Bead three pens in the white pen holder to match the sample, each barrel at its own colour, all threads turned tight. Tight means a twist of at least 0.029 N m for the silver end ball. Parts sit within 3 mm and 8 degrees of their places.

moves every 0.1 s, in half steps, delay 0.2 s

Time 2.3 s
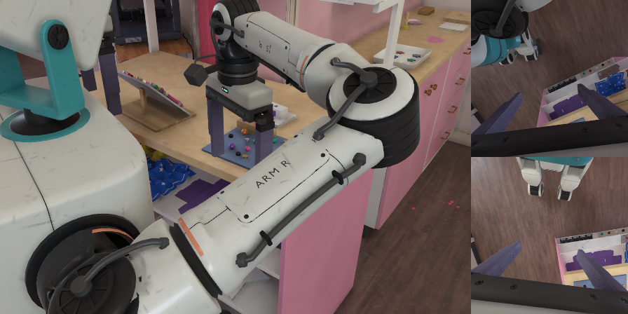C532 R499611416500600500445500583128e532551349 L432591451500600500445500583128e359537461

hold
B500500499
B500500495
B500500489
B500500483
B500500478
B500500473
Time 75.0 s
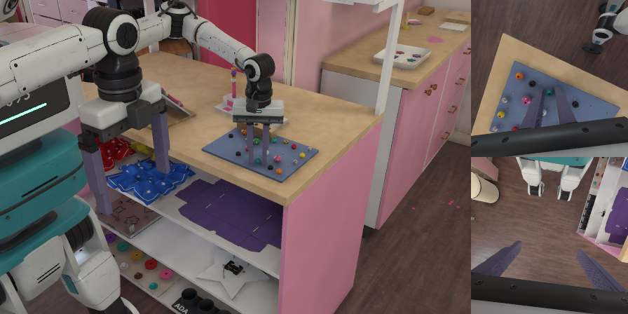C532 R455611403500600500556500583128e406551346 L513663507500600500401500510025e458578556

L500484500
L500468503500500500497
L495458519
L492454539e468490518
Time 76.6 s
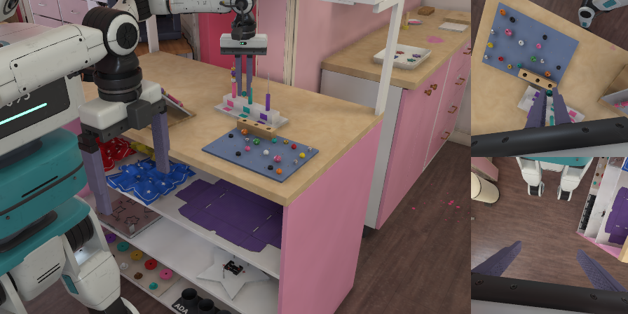C532 R455611403500600500556500583128e406551346 L505633557500600499401500510014e430569566

L485458595
L483458593e507494498
L484460592e515498497
L488462584
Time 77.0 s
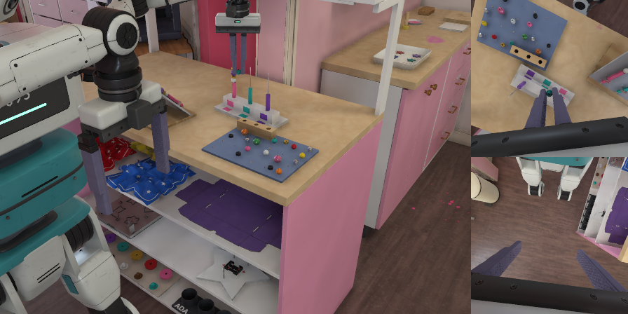C532 R455611403500600500556500583128e406551346 L501624578500600499401500510014e428567565

L489472563e521482493
L494484541e513478493
L498492519e508482496
L501498506e501494498
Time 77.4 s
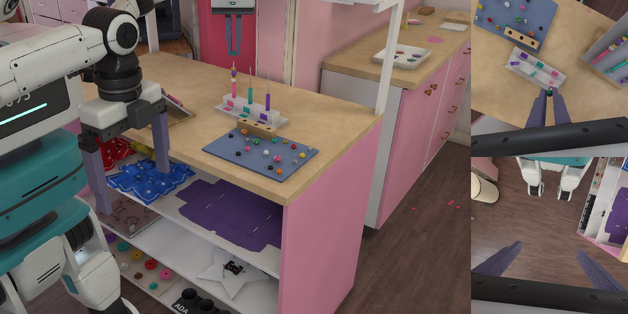C532 R455611403500600500556500583128e406551346 L498616595500600499401500510014e432565564

hold
hold
L502512501501500493500
L500524503499500484500
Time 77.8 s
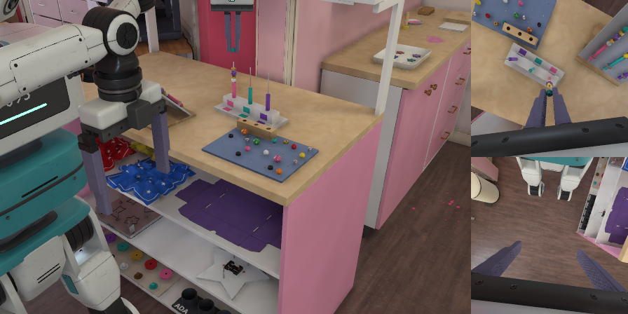C532 R455611403500600500556500583128e406551346 L498615598500600500401500510014e433563564

L499530502498500483500
L500530500499500489500
L503530500
L502528501
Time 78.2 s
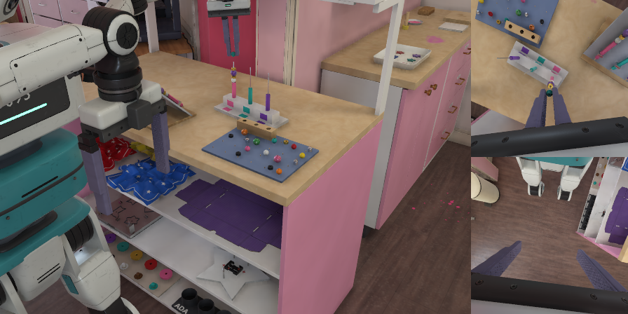C532 R455611403500600500556500583128e406551346 L498619598509600499401509510014e426566565

L500528500
L498526499
L498516499
hold
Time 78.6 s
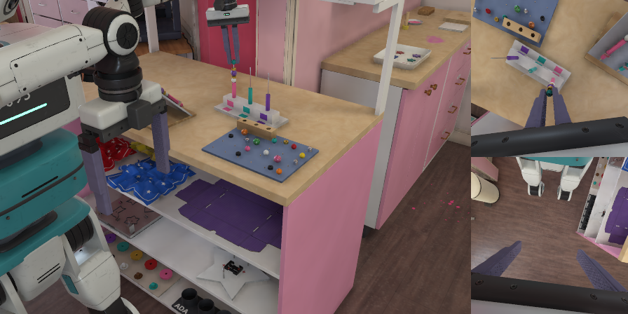C532 R455611403500600500556500583128e406551346 L498626598510599499401510511014e424568566

hold
hold
L500500500498500499509
hold
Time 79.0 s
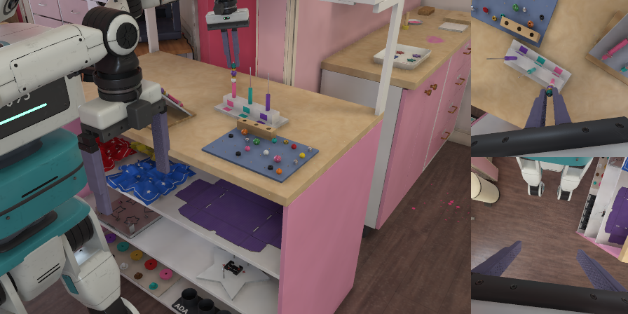C532 R455611403500600500556500583128e406551346 L498628598510599499401510511014e424569566

hold
hold
hold
hold
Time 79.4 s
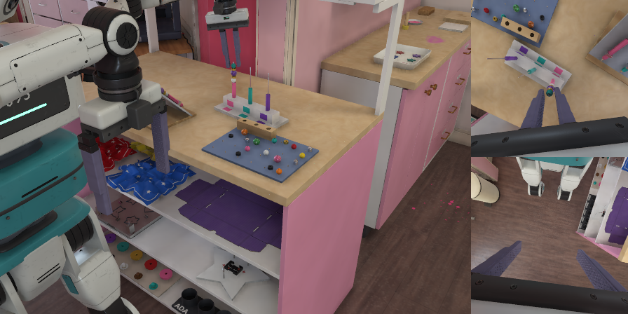C532 R455611403500600500556500583128e406551346 L498628598511599499401511510023e424569566

L500492500
L500478500
L499468494500498500500
L502468484502496501500
L505484464500490503500
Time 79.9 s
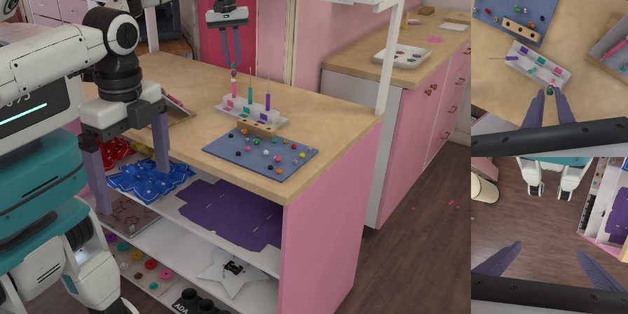C532 R455611403500600500556500583128e406551346 L498626598511599499401511510023e424568566

L511512440500482503500e489502501
L513534421500476503500e488508503
L512548416499472504500
L513554414499472504500
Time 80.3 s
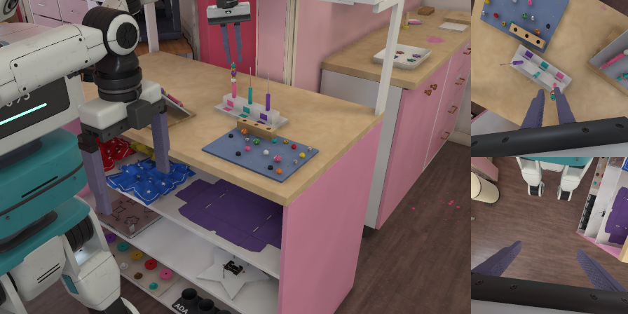C532 R455611403500600500556500583128e406551346 L499623590509600500400509503023e423566566

L515556413498472503500
L512554413496472505500
L512554413496472505500
L512556413496472505500
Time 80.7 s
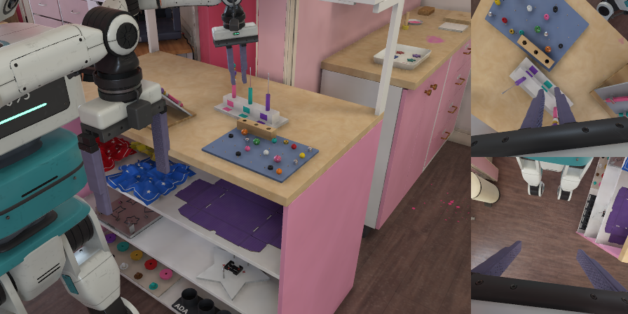C532 R455611403500600500556500583128e406551346 L502634572506600502402507482023e423567566

L513556414498472503500e538512497
L513554414498474503500e538516497
L514552417498474503500e546514493
L510544432498478503500e542512492
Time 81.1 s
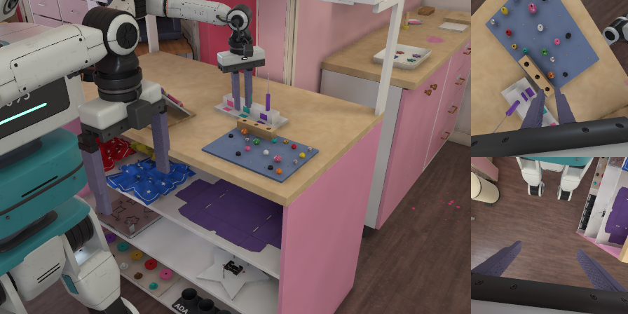C532 R455611403500600500556500583128e406551346 L505646553502600502408503461023e430568565

L507530452497484500500
L504514472497490500500
hold
L501500498
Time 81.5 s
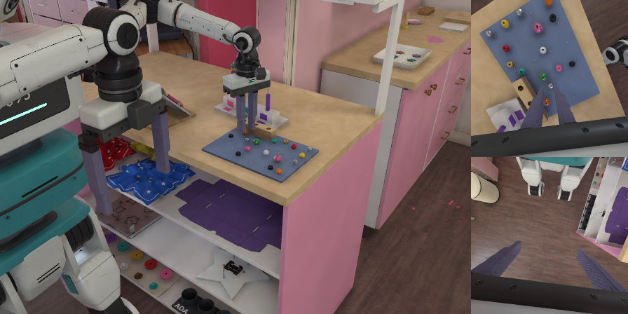C532 R455611403500600500556500583128e406551346 L507656538500600501415500447023e439571564

hold
hold
L500514500
L500528500
L500534500
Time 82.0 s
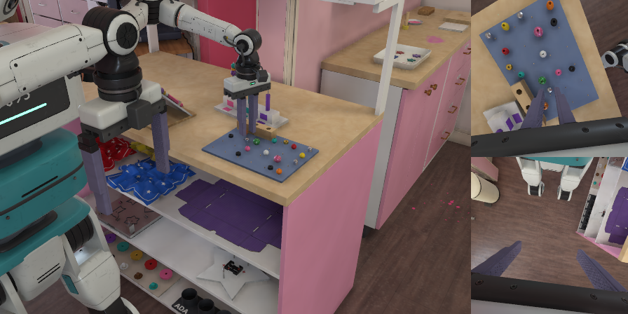C532 R455611403500600500556500583128e406551346 L507656536500600500416500445023e439571564

L500532500
L500520500
hold
hold
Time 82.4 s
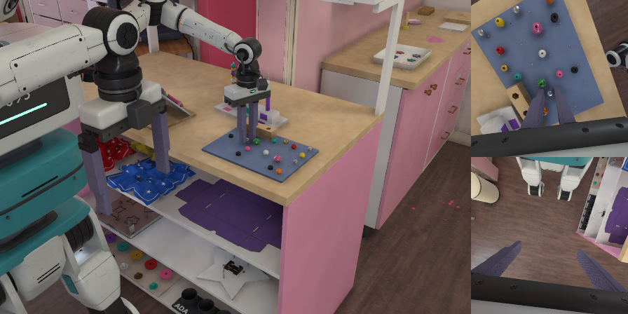C532 R455611403500600500556500583128e406551346 L507663536500600500416500445023e441571563

hold
L500498500500500500486
hold
L500500500
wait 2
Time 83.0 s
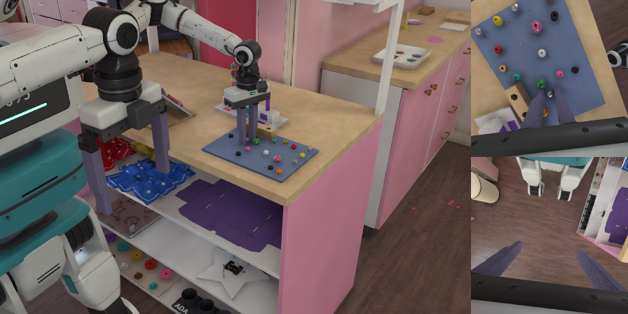C532 R455611403500600500556500583128e406551346 L507664536500600500416500445023e441571563

hold
L500492500
L500478500
L500462510500502500500
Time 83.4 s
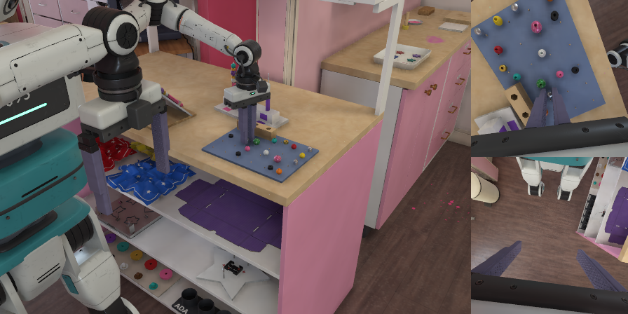C532 R455611403500600500556500583128e406551346 L507664536500600500416500445013e441571563

L498446526500506500500
L493440548500508500500e465494509
L488440567500512500500e460498509
L487444579500514500500e462490506
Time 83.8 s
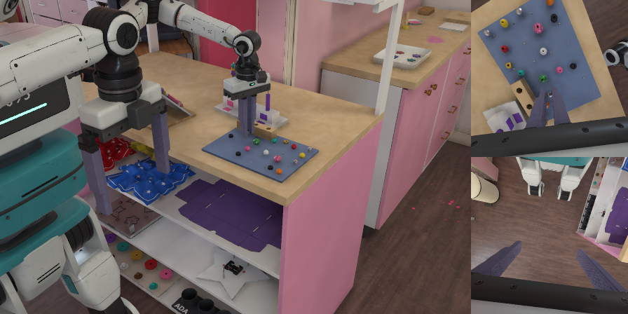C532 R455611403500600500556500583128e406551346 L507656539500600500415500447013e438570564

L486446583502514501500e469490504
L488446584502514501500
L488446584500514500500
L488446584502514501500
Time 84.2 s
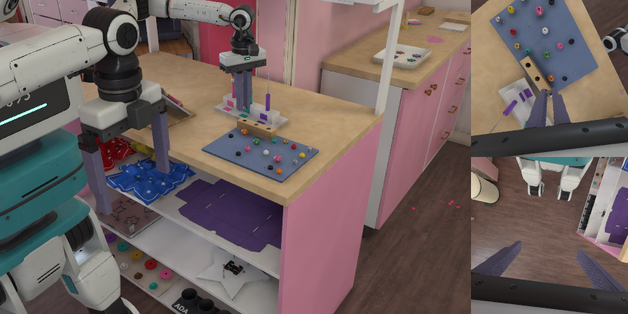C532 R455611403500600500556500583128e406551346 L504643555500600500410500456013e430568565

L486444583502514501500
L487446581502514501500
L488446584503514500500
L487448581503514500500
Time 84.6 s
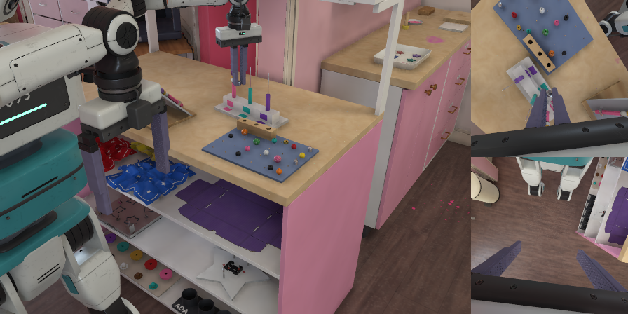C532 R455611403500600500556500583128e406551346 L502631574500600499406500466013e427567565

L487448579502512501500
L490458565502510501500
L494472546502508501500
L498484526503506500500
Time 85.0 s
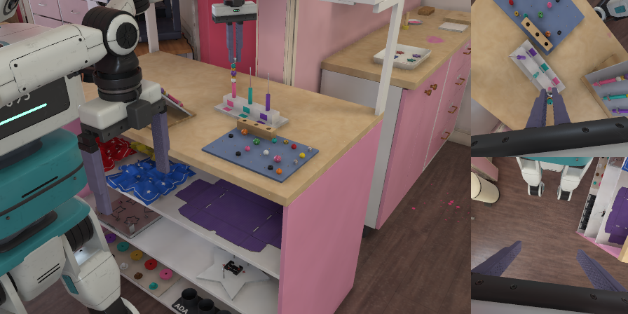C532 R455611403500600500556500583128e406551346 L499619591500600499403500475013e430564565

hold
hold
L500500500
hold
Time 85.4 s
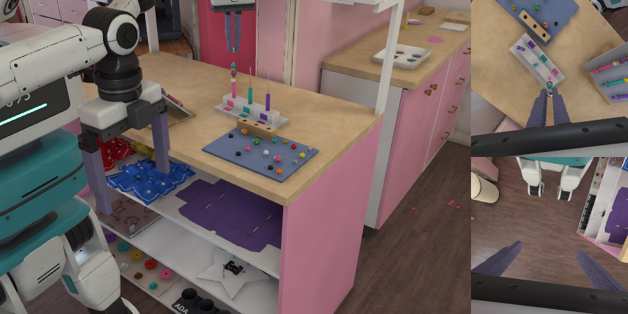C532 R455611403500600500556500583128e406551346 L498615598500600500402500480013e433563564

L500508500
L500524500e496516505
L500534500
L500534500
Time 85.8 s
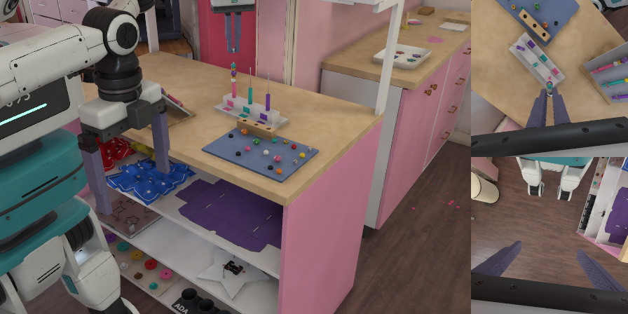C532 R455611403500600500556500583128e406551346 L498616598500600501402500479013e433563564

L499528502
L500522500
L500514500
hold
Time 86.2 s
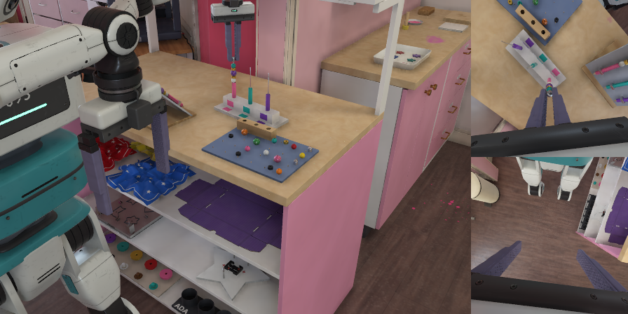C532 R455611403500600500556500583128e406551346 L498623598500600500402500479013e431566565

hold
hold
L500502500499542502500
L501502498499582502500
L501502498500598500500
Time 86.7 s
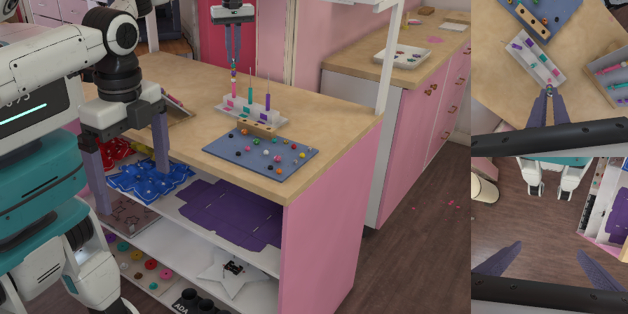C532 R455611403500600500556500583128e406551346 L498624598500600500402500479013e431567565

L501502498500600500500e499508502
L500500500500600500500
L500500500500592500500
L500500500500558500500
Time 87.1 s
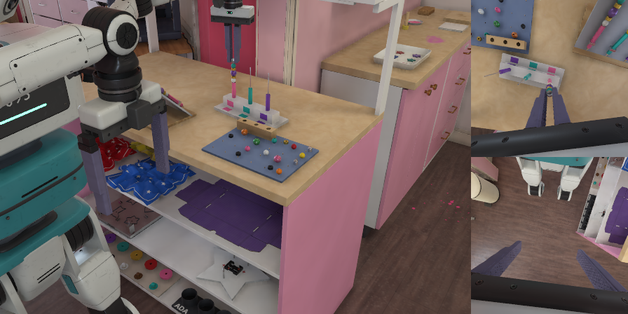C532 R455611403500600500556500583128e406551346 L498624598500600500411500545013e431567565

hold
hold
hold
L500500500500500500510
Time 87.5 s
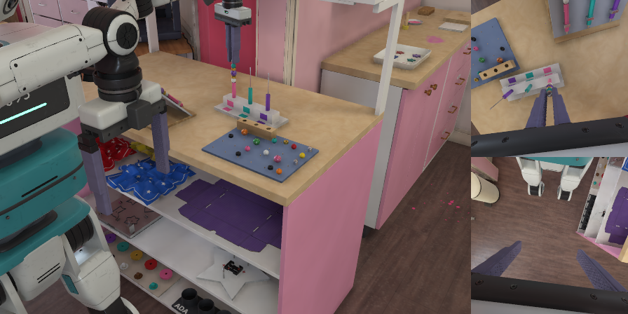C532 R455611403500600500556500583128e406551346 L498624598500600500439500579013e431568565

L500500500500500500508
hold
hold
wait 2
L500500500500478500500
